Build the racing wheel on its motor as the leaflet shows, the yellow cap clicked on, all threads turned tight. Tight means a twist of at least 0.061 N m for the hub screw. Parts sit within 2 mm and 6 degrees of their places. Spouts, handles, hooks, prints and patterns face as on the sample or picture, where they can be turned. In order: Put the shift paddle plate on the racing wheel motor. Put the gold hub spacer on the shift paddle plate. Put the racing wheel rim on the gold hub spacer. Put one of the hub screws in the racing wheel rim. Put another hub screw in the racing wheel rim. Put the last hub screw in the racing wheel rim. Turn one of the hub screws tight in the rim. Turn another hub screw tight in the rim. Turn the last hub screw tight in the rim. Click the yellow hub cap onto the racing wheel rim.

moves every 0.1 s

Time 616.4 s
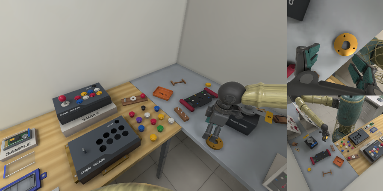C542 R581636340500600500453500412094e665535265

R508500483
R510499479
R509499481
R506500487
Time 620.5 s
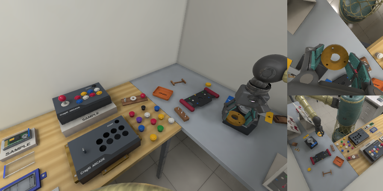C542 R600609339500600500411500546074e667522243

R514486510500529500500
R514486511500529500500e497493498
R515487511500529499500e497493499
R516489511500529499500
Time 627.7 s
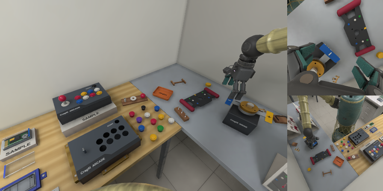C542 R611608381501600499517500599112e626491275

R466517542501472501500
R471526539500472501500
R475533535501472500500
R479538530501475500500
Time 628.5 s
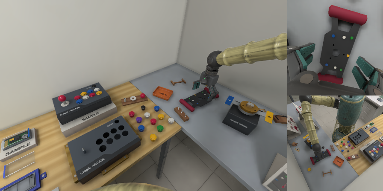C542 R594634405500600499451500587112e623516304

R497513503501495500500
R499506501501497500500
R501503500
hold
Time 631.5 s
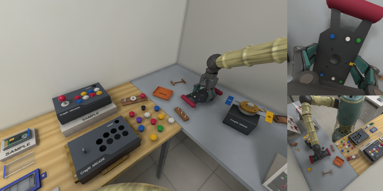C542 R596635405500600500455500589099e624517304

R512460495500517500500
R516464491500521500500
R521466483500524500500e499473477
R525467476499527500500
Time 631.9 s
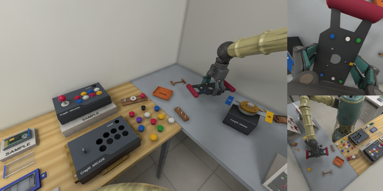C542 R603619400500600500485500599099e624506294

R529467468499529500500
R531469461499529500500
R532475454500529500500
R533483450499529499500
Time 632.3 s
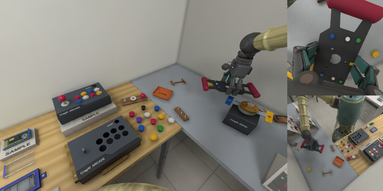C542 R616606384499600501529500596099e627493277

R531491451499526500500
R526498458499522500500e511488464
R521503466499518500500e516497471
R516506473499514500500e512499479
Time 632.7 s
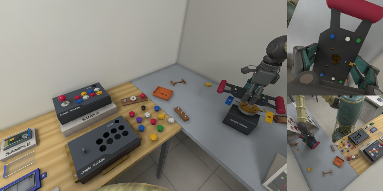C542 R628604365499600500561500579099e632487260

R510508483499508499500e505500490
R504508492499504499500e501500498
R501506498500502500500
R500504499500501500500
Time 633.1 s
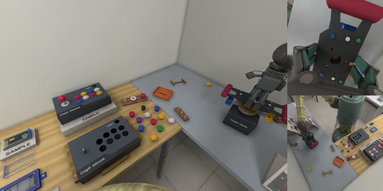C542 R632608360500600500568500574099e634487257

R500502499
hold
hold
hold
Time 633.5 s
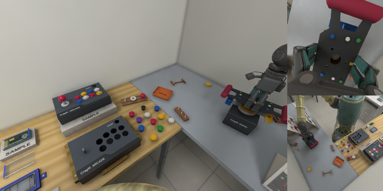C542 R632609360500600500568500574099e634488258

R499500500
hold
hold
hold
R499498500
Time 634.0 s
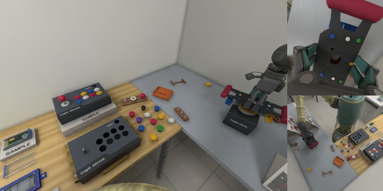C542 R631609360500600500568500574099e634488258

hold
hold
hold
R499504501
R499508501
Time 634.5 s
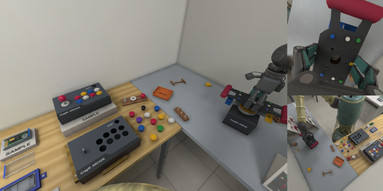C542 R631609360500600500568500574099e634488258

R499509501
R499508500
R499508499
R500509499
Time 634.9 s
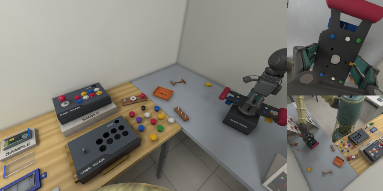C542 R631614360500600500568500574099e634489260

R499507500
R499504501
hold
hold
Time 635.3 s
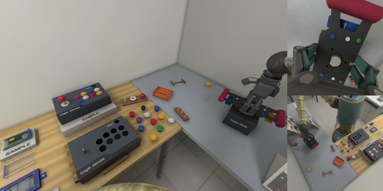C542 R631616361500600500568500574099e634490261

R499500500500500500513
hold
hold
hold
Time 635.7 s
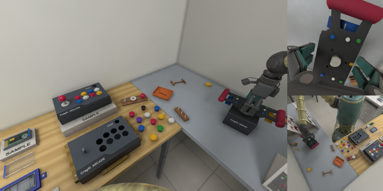C542 R631616361500600500568500574112e634490261

R500498500
R499488500500499500500
R496478501500498500500
R489476502501496500500
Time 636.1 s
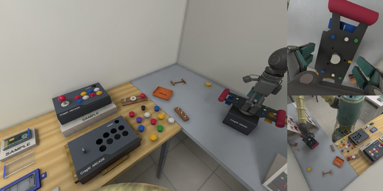C542 R630611361500600500567500575112e634488259

R482481504500495500500
R475485507500493501500
R468485509501490501460
R460486509501488501460
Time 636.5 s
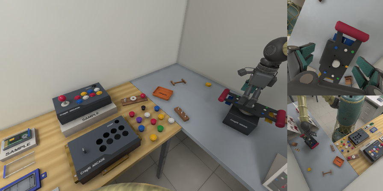C542 R620604363499600501558500582107e631486259

R454487510501487502460
R451490511501486502460
R451493512501486502460
R450498512501485502467
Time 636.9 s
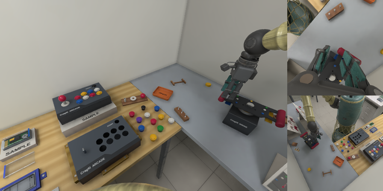C542 R599599368496600502540500592029e626484264

R449503511500485503500
R450508511500486503500
R451513511501486502500
R453518511501486502500
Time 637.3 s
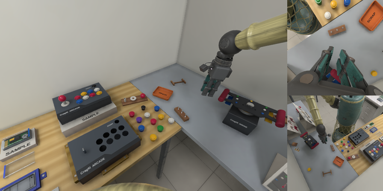C542 R577602373493600501518500598022e620486274

R454522511500486503500
R457526511500486503500
R461529510501487503500
R467528508501489502500
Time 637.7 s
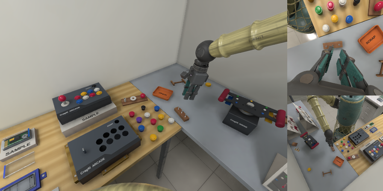C542 R558613378490599499497500600022e615493289

R474526506500491502500
R481523504500493502500
R488521503500495501500
R493515501
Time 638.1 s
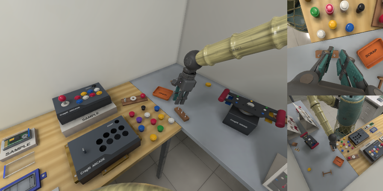C542 R549624380488599498485501599022e612500298

R496510500500499500500
R499506500501499500500
R500504500
R500503500
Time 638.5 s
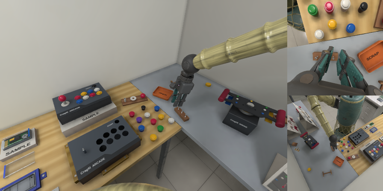C542 R548627380488599498484500599022e611501300

hold
hold
hold
hold
R500509500
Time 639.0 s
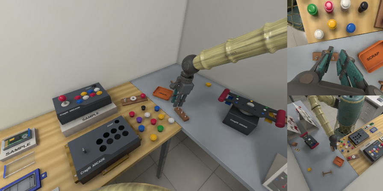C542 R548628380488599498484500599022e611501300

R501517501
R501518501
R500514500
R499508499
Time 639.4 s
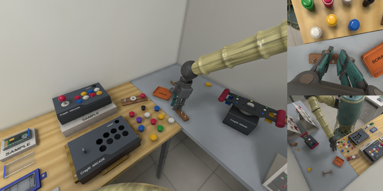C542 R548635380488599498484500599022e611504303

R499504500
hold
hold
R500500500500500500478
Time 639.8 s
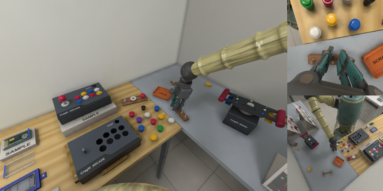C542 R548636380488599498484500599022e610505304

hold
hold
hold
hold
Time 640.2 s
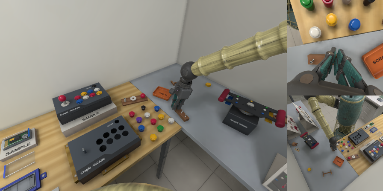C542 R548636380488599498484500599007e610505304

hold
R500490499
R500480499
R501475499500499500500
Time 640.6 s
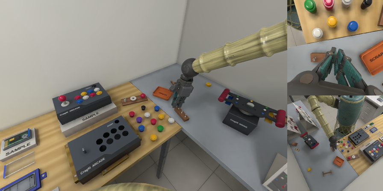C542 R548630380488599498484500599007e611503302

R503475498
R508474497499498500500
R513474495499496500500
R520473493500494500500e517492479
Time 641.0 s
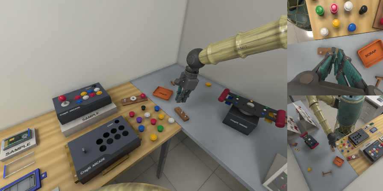C542 R553619378488599497479500598007e615499295

R526474491500494500500e521493475
R532471490500493500500e525495472
R537468489500492500500e527496469
R540469488499492500500
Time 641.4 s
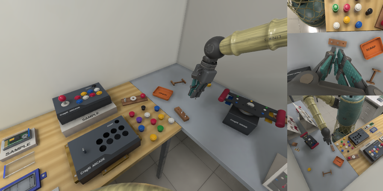C542 R568606374488599497468499595007e626497282

R542472488499492500500
R544476489500492499500
R547479488500492499500
R548485487499491500500
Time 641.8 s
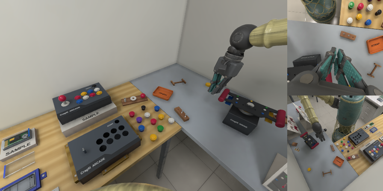C542 R588595368489599495457499590007e639498268

R549490487499491500500
R550495487499492499500
R548498486500492499500
R543503488500493499500
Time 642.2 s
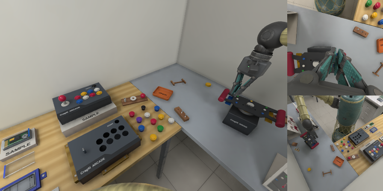C542 R609594362489599494446499584007e650503257

R535508490500494499500
R526510493499495499500
R518510495
R509509497500498500500
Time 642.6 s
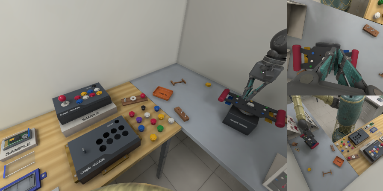C542 R620598359490599492441500581007e655508252

R503508499
R500506500
R499503500
R499501500
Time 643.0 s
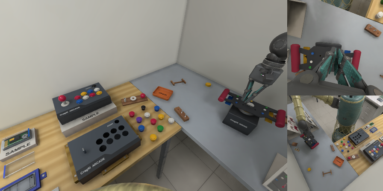C542 R620600359490599492440500580007e656509252

R499501500
hold
hold
hold
R499504500
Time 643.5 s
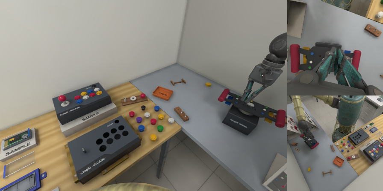C542 R620601359490599492440500580007e656510252

R499508500
R499509500
R500507500
R500506500
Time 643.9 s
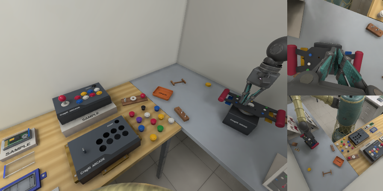C542 R620604359490599492440500580007e657511253

R500505500
R500504500
R499503500
R499502500
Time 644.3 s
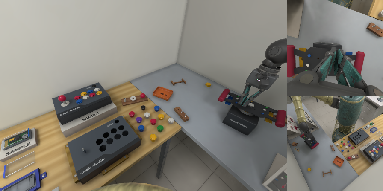C542 R620606359490599492440500580007e657511253

hold
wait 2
R500503500
R500507500
R499508500
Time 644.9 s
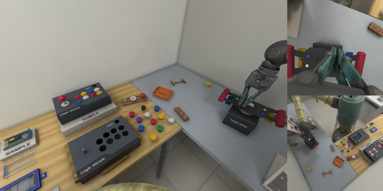C542 R620608359490599492440500580007e657512254

R499507500
R499505500
hold
hold
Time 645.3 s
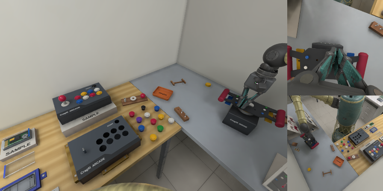C542 R620610359490599492440500580007e657512254

R499502501500508500500
R498502502500518500500
R498502505500534500500
R498501508500548500500
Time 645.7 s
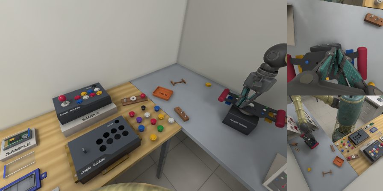C542 R620610360488599496465500594007e656509254

R499501509500555500500
R501501509500557500500
R503502509499556500500
R504501508499555500500
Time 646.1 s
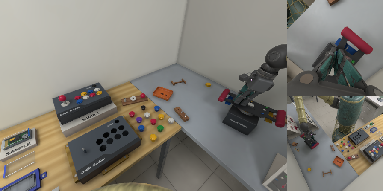C542 R620610364489599506547500588007e646498255

R505500506499548500500
R505498504499539500500
R503497502500523499500
R501497501500508499500
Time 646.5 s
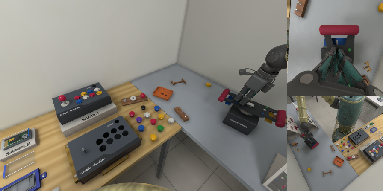C542 R622609366493599511587500549007e635489257

hold
hold
R500497500500499499510
R500497500500500500509
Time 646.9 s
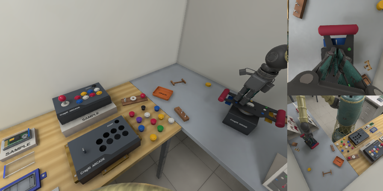C542 R622609366494599511588500548008e635488257

R500498500499500500500
hold
R498495500500499499500
R496483500500497500500
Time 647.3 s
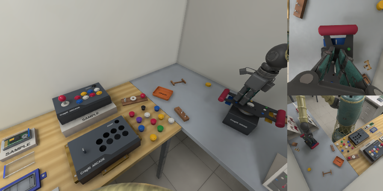C542 R622608366494599511588500548016e634488257

R491479500500494500500
R485486501500490500500
R476492502500485500506
R468494502500480500500
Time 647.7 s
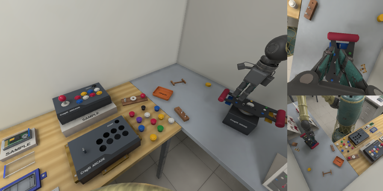C542 R615602367492599510579500561020e634487256

R461494502500475500500
R456495503500472500500
R453499504500470500500
R453503504500469500500
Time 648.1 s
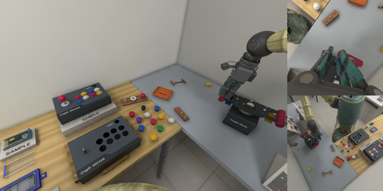C542 R597600368490599506548500588022e634490261

R454507503500469501500
R454512503500470501500
R455517503500470500500
R456520503500470500500
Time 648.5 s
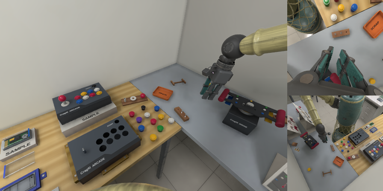C542 R576605369489599500502500600022e632495273

R459524503500470501500
R463529502500470501500
R468531502500473501500
R473529502500477501500
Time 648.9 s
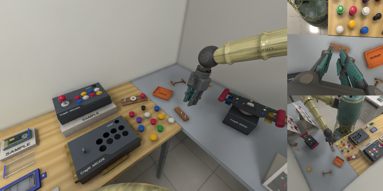C542 R560617370489599494459501591022e629503287

R479526502500481500500
R486523501500486500500
R491518500501491501500
R496512500501495501500
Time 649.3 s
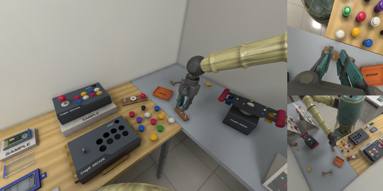C542 R553627371491599492439500579022e626510296

R499508499500497500500
R499506500
R499504500
hold
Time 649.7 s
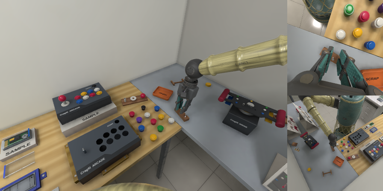C542 R552630371491599492437500577022e626511297

R500500500
hold
hold
hold
R499505500
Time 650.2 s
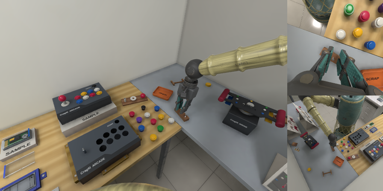C542 R552631371491599492437500578022e626512298

R499511500
R500512500
R500510500
R500506500
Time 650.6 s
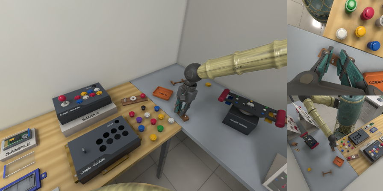C542 R552635371491599492437500578022e626513300

R500503500
hold
R499500500500500500478
hold
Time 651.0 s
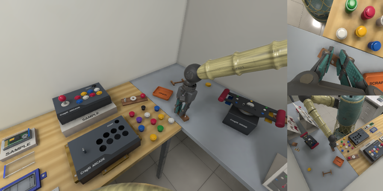C542 R552636371491599492437500578012e626514300

R500500500
hold
hold
hold
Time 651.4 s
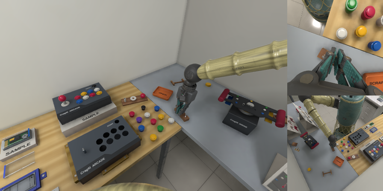C542 R552636371491599492437500578007e626514300

R499490500
R500479500
R502473499500497500500
R504472498500494500500
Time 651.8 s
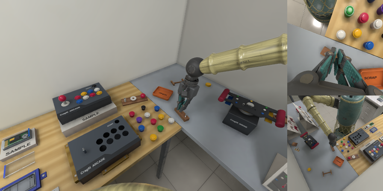C542 R553627371491599492434500575007e627511297

R510473497500490500500
R516475495500484500500
R523475493500479500500
R530475492500475500500
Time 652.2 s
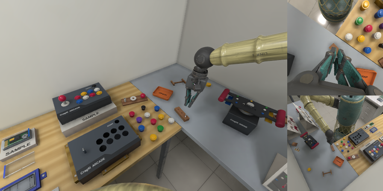C542 R561615368493599490417500555007e633510289

R536473490499472500500
R540471489499470499500
R543472489500469499500
R544475488500469499500
